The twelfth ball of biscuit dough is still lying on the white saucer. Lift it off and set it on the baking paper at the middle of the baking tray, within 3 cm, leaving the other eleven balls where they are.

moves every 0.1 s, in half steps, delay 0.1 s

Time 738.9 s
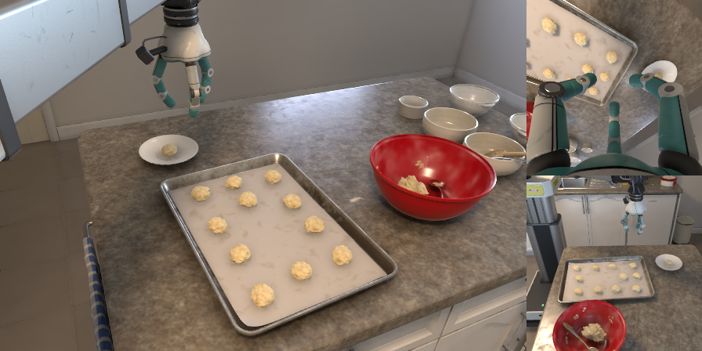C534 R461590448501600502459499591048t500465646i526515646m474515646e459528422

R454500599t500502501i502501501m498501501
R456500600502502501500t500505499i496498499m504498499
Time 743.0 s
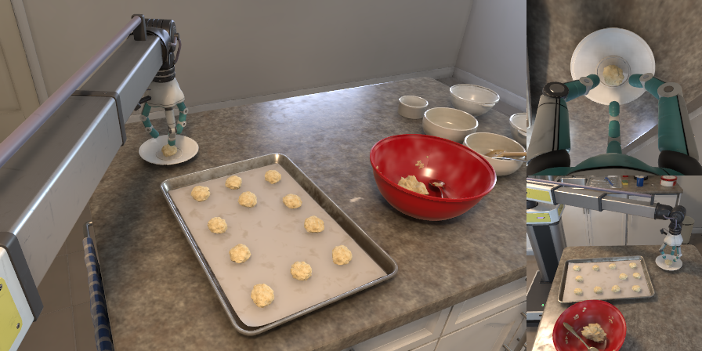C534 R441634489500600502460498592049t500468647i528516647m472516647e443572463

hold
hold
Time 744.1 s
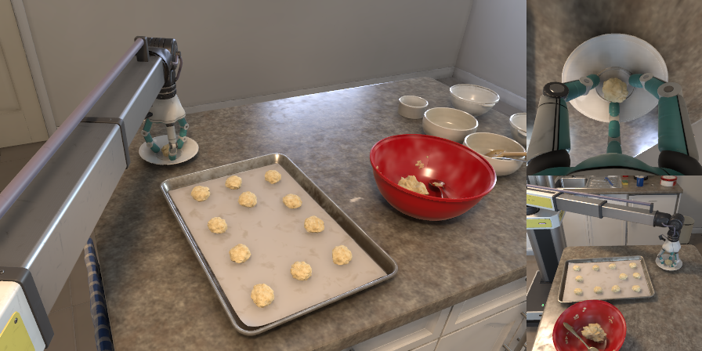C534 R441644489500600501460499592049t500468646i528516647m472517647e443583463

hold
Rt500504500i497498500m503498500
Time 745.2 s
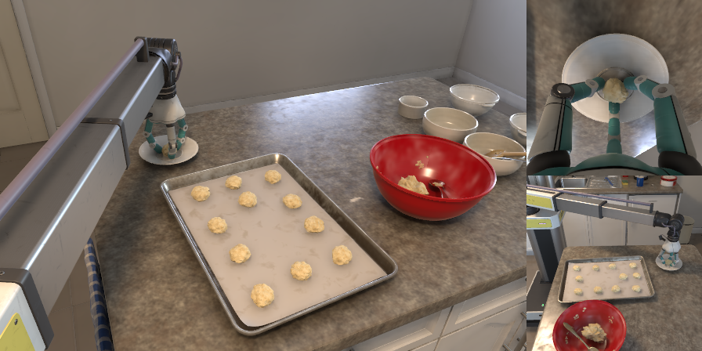C534 R441644489500600501460499592033t500476646i521512646m479512646e443583463

R500480500e501480498
R500462500e501466498
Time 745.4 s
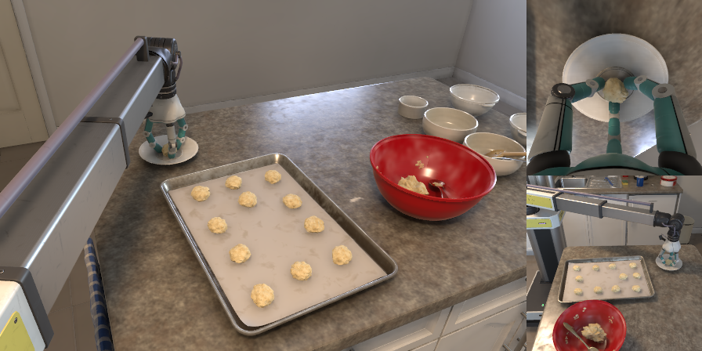C534 R441642489500600501460499592032t500476646i521512646m479512646e443581463

R501450498e501456498
R501450498e501454498
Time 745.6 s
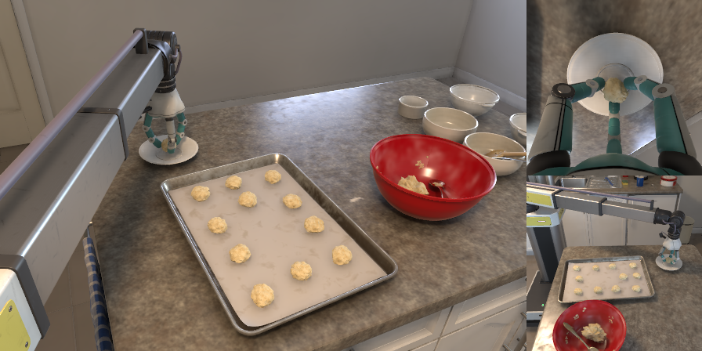C534 R441637489500600501460499592032t500476646i521512646m479512646e443576463

R500458500e501458498
R500472500e500472500
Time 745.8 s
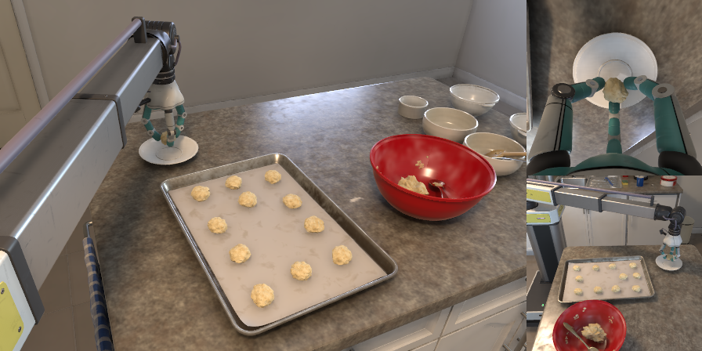C534 R441633489500600501460499592032t500476646i521512646m479512646e443571463

hold
hold
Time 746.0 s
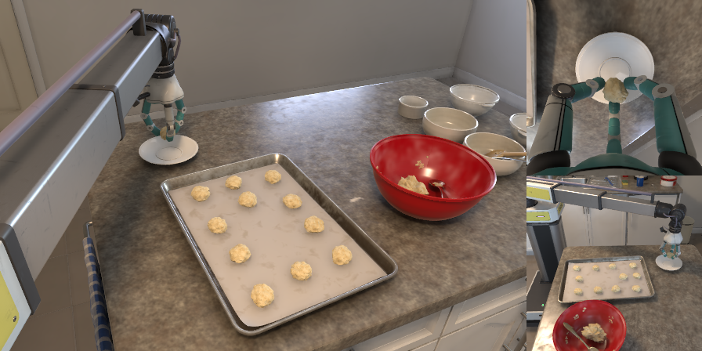C534 R441631489500600501460499592032t500476646i521512646m479512646e443570463

hold
hold
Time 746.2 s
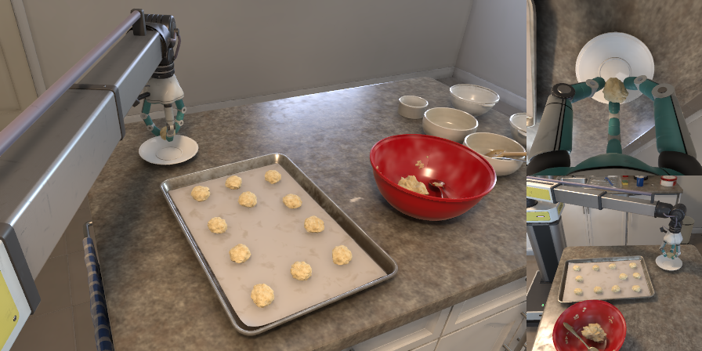C534 R441631489500600501460499592032t500476646i521512646m479512646e443570463

R512500489
R522500475
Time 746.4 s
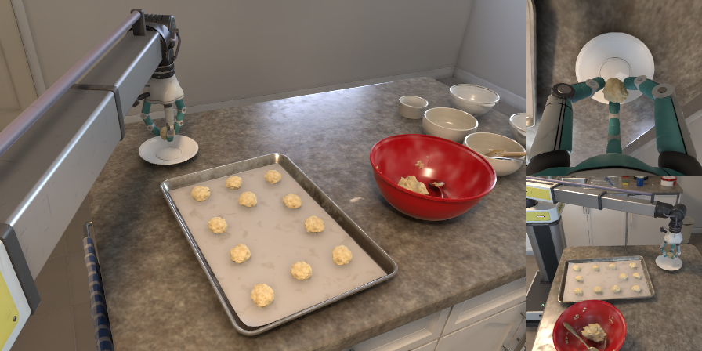C534 R442632488500600501460499592032t500476646i521512646m479512646e444570462

R537498459
R547498447
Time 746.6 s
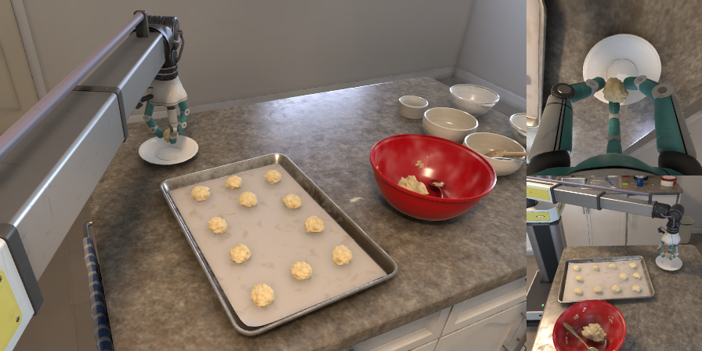C534 R446631484500600501460499592032t500476646i521512646m479512646e447570458

R559500434
R566500426
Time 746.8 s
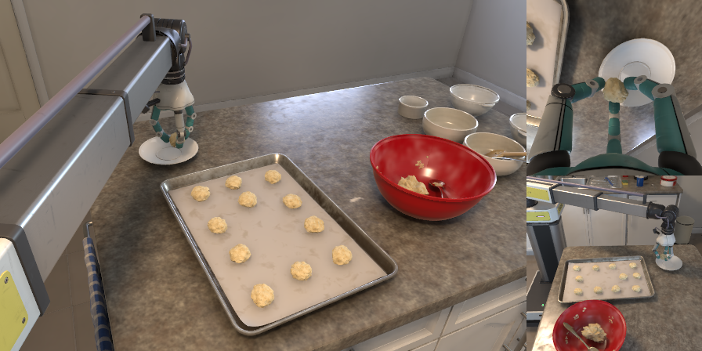C534 R452631477500600501460499592032t500476646i521512646m479512646e452570451

R571500421
R571498421
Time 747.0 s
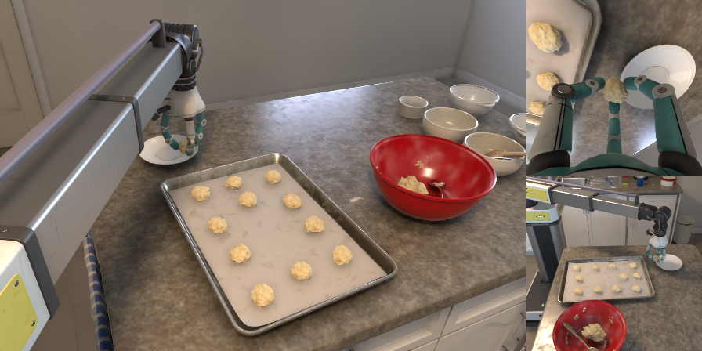C534 R460632469500600501460499592032t500476646i521512646m479512646e459570443

R571498421
R569500420
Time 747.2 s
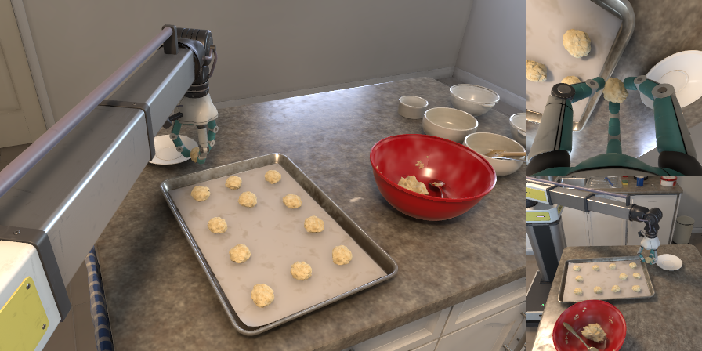C534 R467631460499600501460499592032t500476646i521512646m479512646e466570434

R571500421
R571500423
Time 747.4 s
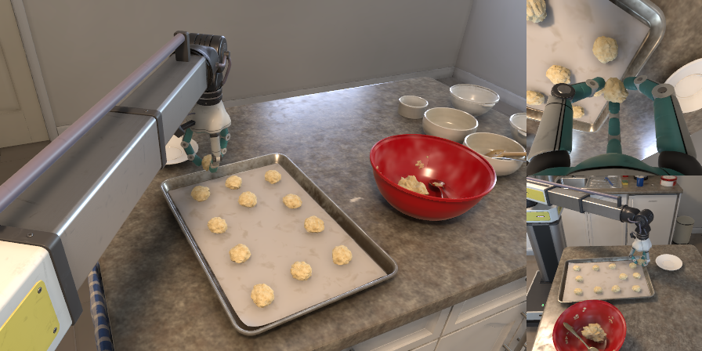C534 R473631454499600501460499592032t500476646i521512646m479512646e469570430

R571498423
R571500421
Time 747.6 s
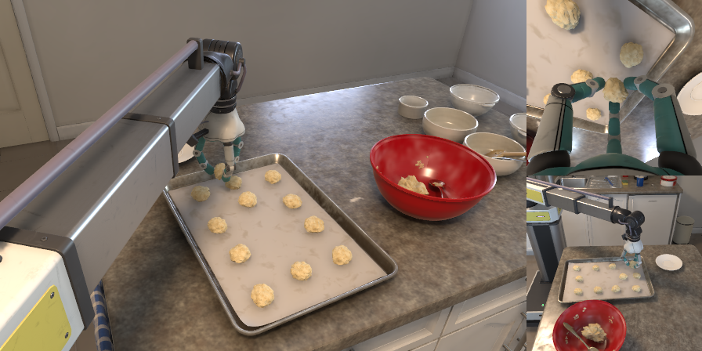C534 R483631443499600501460499592032t500476646i521512646m479512646e479570418

R569500420
R569500422
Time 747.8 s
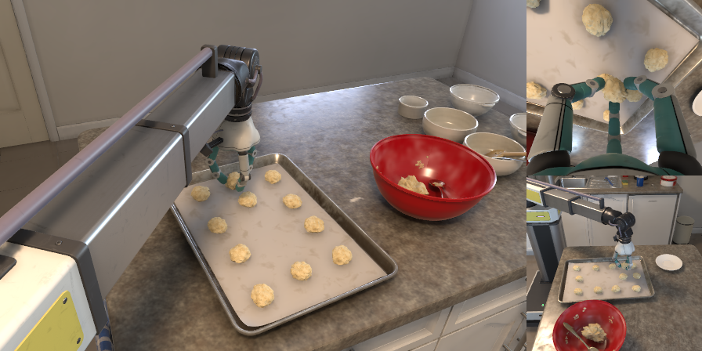C534 R490632435499600501460499592032t500476646i521512646m479512646e485570409

R562498431
R553498441
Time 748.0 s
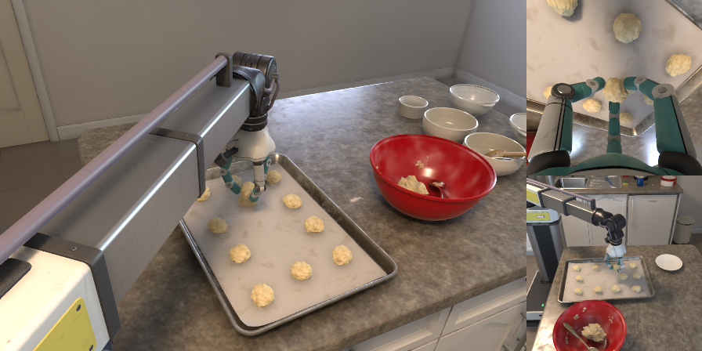C534 R497631427499600501460499592032t500476646i521512646m479512646e491570402

R538500457
R527500471
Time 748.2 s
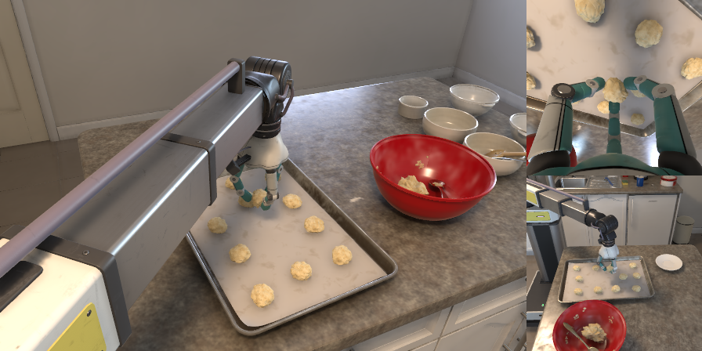C534 R502631422499600501460499592032t500476646i521512646m479512646e495570397

R515500486
hold
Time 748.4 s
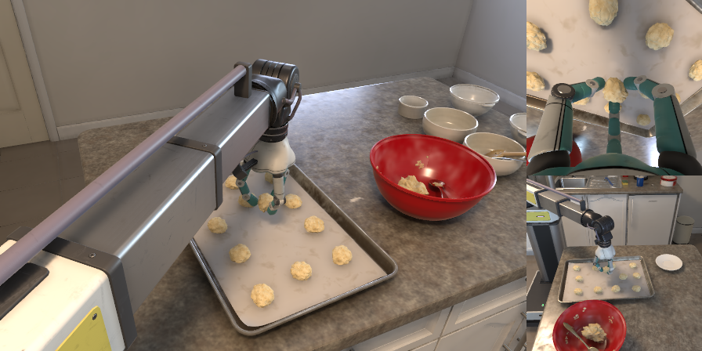C534 R504631420500600501460499592032t500476646i521512646m479512646e496570396

hold
hold
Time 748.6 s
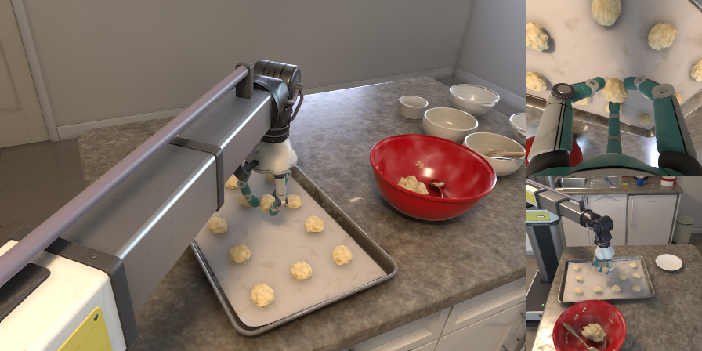C534 R504631420500600501460499592032t500476646i521512646m479512646e497570396

R500504500
R500518500e499518498
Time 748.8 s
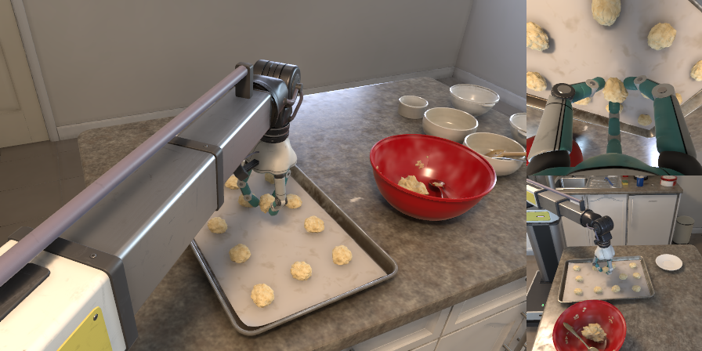C534 R504632420500600501460499592032t500476646i521512646m479512646e496570396

R500536500e499534498
R500548500e499544498
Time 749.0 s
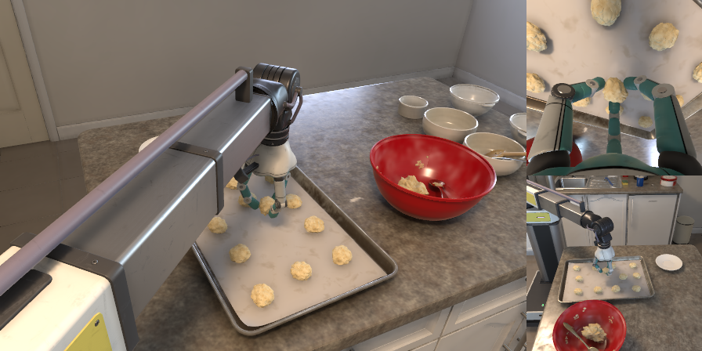C534 R504634420500600501460499592032t500476646i521512646m479512646e496571396

R500550500e499546498
R500544500e499544496
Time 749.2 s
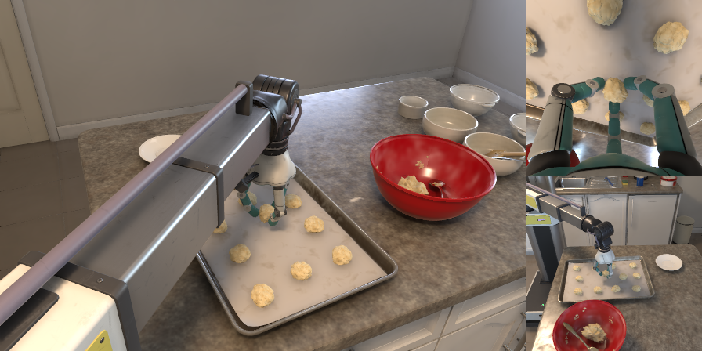C534 R504639420500600501460499592032t500476646i521512646m479512646e496576396

R500532500e499534496
R501514498
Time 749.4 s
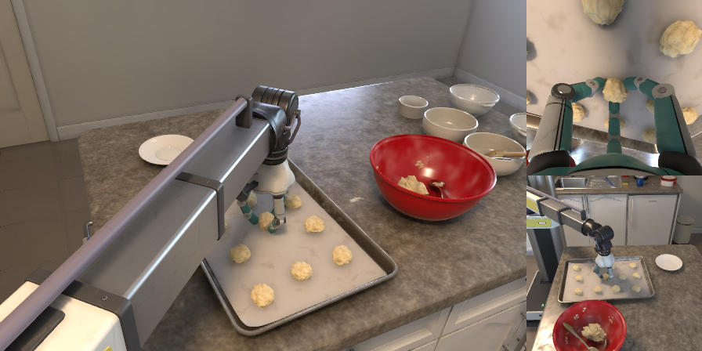C534 R504644420500600501460499592032t500476646i521512646m479512646e496583396

hold
R500500500502500501500
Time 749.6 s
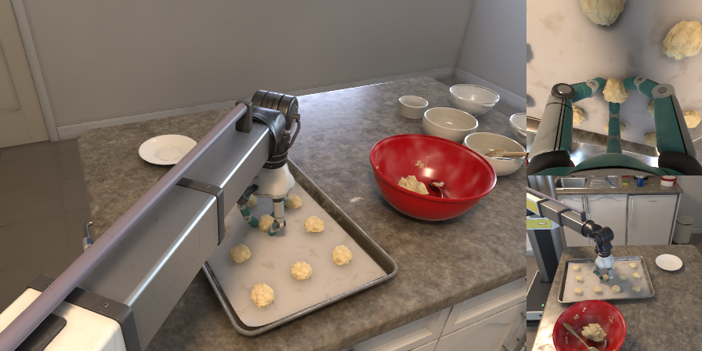C534 R504645420500600500460500592032t500476646i521512646m479512646e496583396

hold
hold
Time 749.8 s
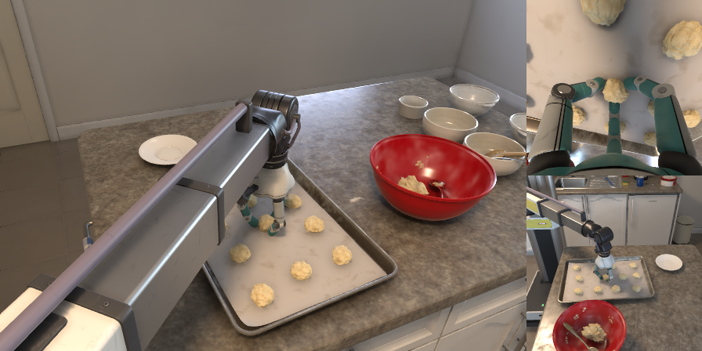C534 R504645420500600501460499592032t500477646i521512646m479512646e497583395

hold
Rt500497500i502501500m498501500
Rt500493501i505503501m495503501
Rt500491501i507504501m493504501
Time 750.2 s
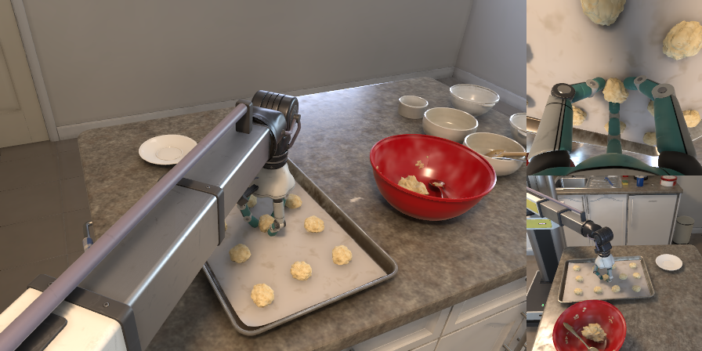C534 R504645420500600501460499592032t500476646i521512646m479512646e497583395

Rt500491501
R500500500t500492501m496502500
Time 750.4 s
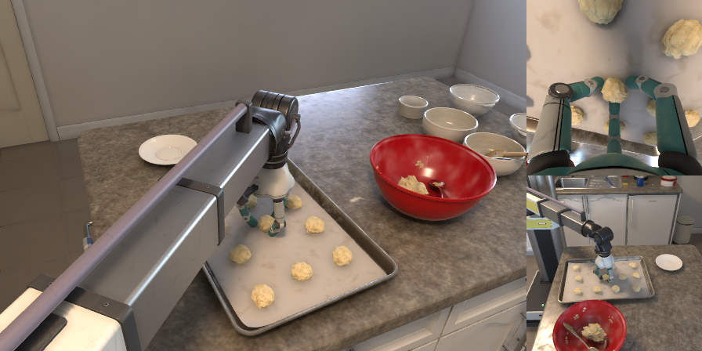C534 R504645420500600501460499592042t500472646i525515647m475515646e496583395

Ri503502500m496502500
Rt500494501i503502500
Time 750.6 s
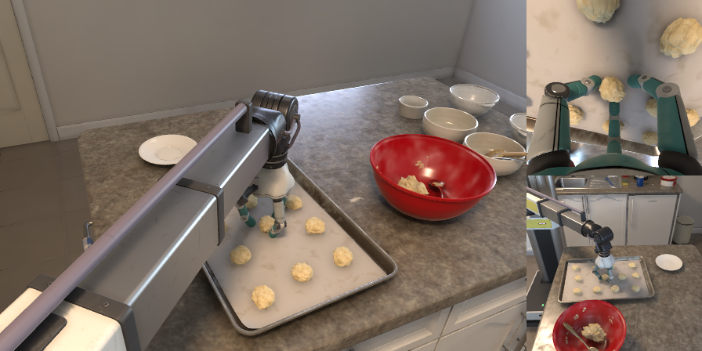C534 R504645420500600501460499592046t500469646i527515647m473516646e496583395

Rm499501500
hold
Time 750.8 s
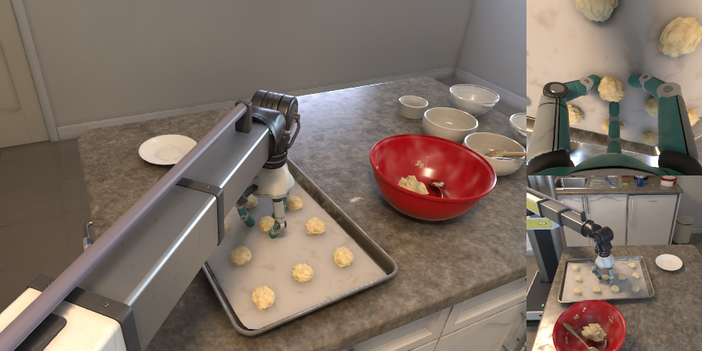C534 R504645420500600501460499592050t500468646i528516647m471517646e496583395

Rt500496501i499500500m501500500
Rt500499501i498499500
Rt500500501
hold
Rt500501500m501499500
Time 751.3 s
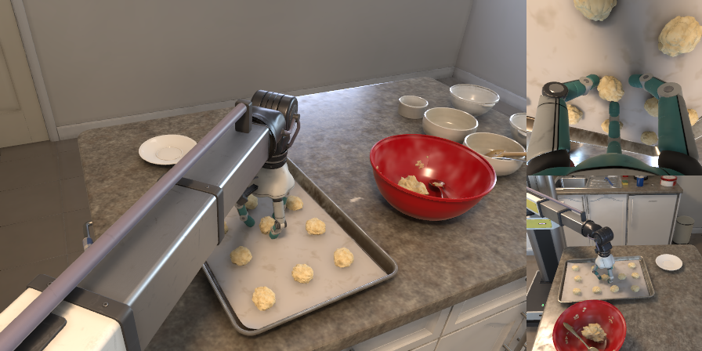C534 R504645420500600501460499592048t500468646i527516647m472516646e496583395

Rt500499500i501500500
R500492500e501492498
R500478500e501478498
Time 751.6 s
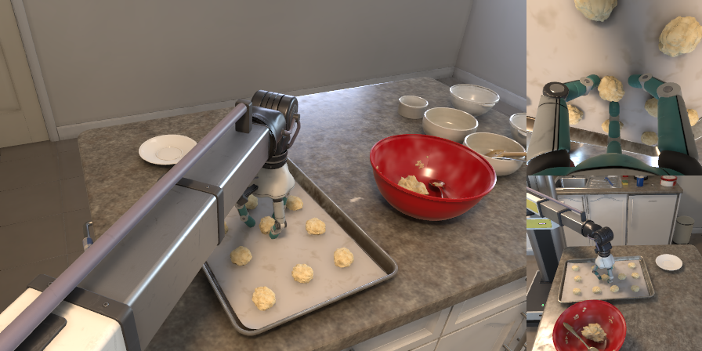C534 R504644420500600501460499592048t500468646i528516647m472516646e496583395

R500462500e500464500
R500450500m499500500e500456500
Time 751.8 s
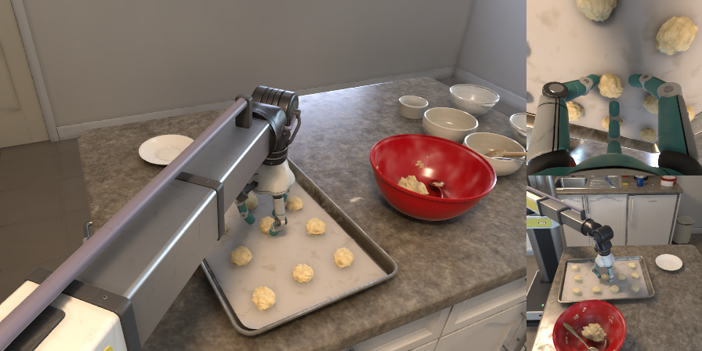C534 R504642420500600501460499592048t500467646i528516647m472516646e496581395

R500442500e500454500
R500442500e500456500
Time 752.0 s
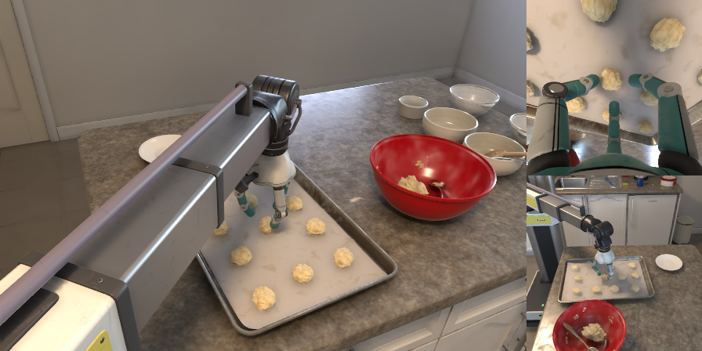C534 R504635420500600501460499592049t500467646i528516647m472516646e496574395

R500442500e500456500
R500442500e500456500
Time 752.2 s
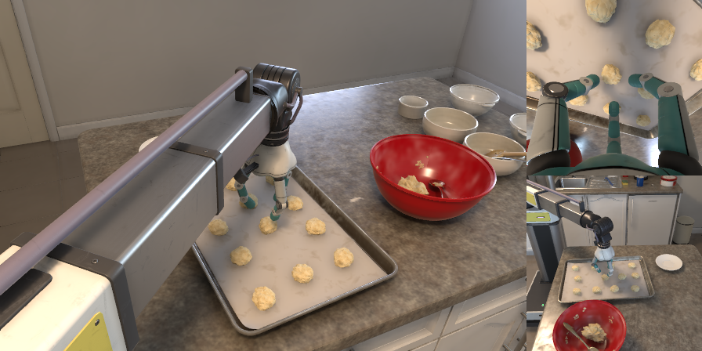C534 R504630420499600501460499592049t500467646i528516647m472516646e496569395

R501442498e500456500
R501442498e500456500
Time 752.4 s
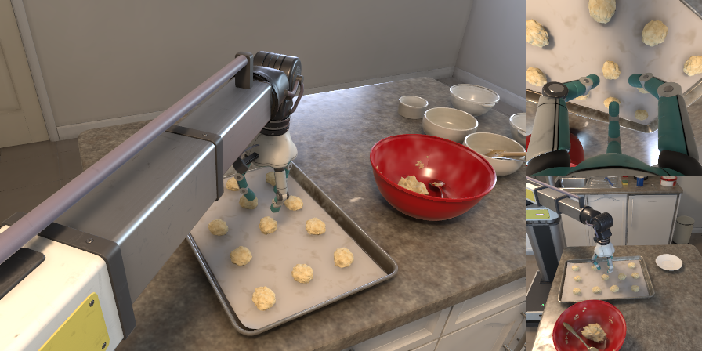C534 R504625420499600501460499592049t500467646i528516647m472516646e496564395

R500442500e500456500
R500442500e499456502
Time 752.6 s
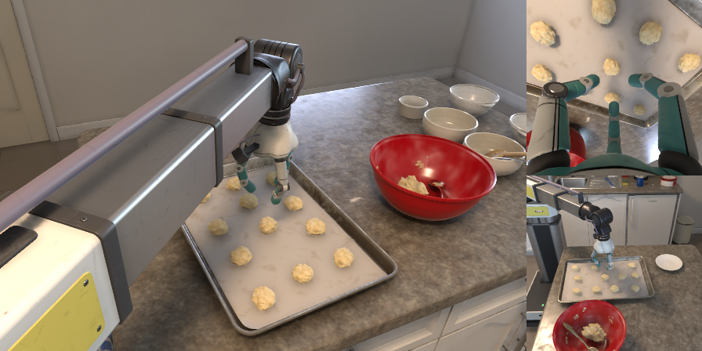C534 R504621420499600501460499592049t500467646i528516647m472516646e496561395

R500446500e499456502
R500458500e499458502
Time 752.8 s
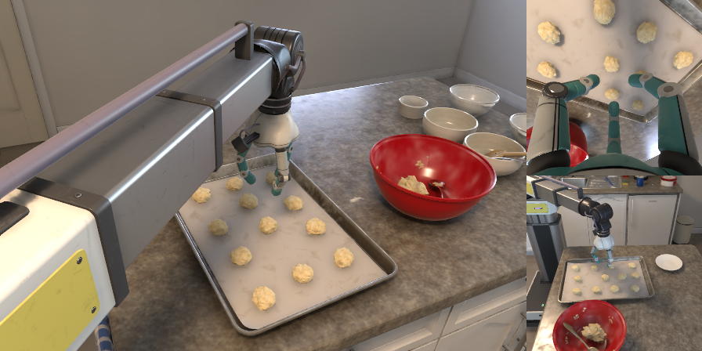C534 R504616420499600501460499592049t500467646i528516647m472516646e496556395

R500474500e499476502
hold
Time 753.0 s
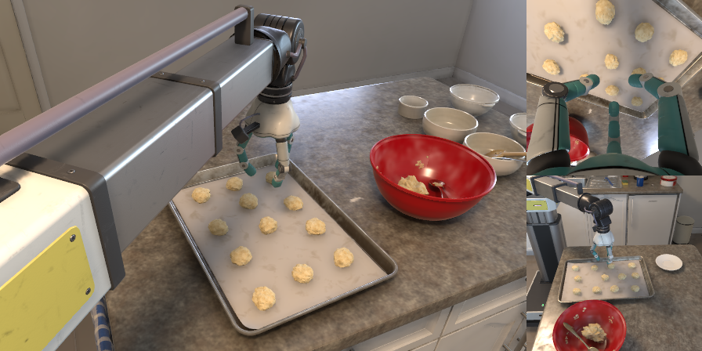C534 R504612420500600501460499592049t500467646i528516647m472516646e496550395

hold
hold
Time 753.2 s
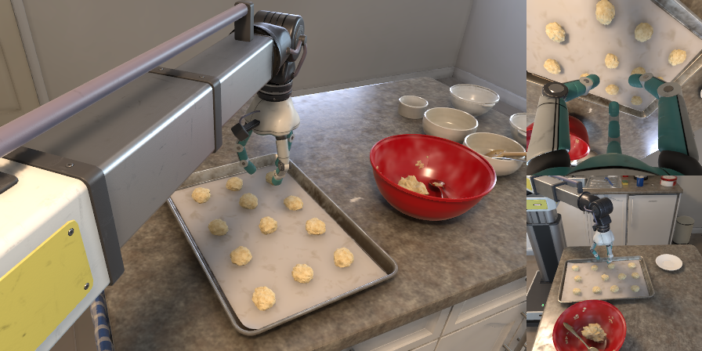C534 R504612420500600501460499592049t500467646i528516647m472516646e496550395

hold
hold
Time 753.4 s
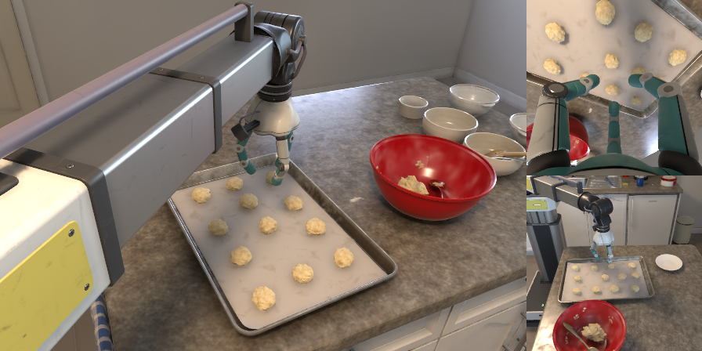C534 R504612420500600501460499592049t500467646i528516647m472516646e496550395

hold
hold
